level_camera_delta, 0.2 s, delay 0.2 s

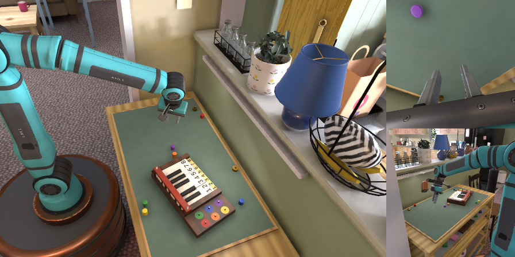R -49 767 869, -4 96 29, -98 -9 18, 36. Camera 863, 4 68 73, 100 -5 0

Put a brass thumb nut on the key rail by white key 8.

R557512605506474492500
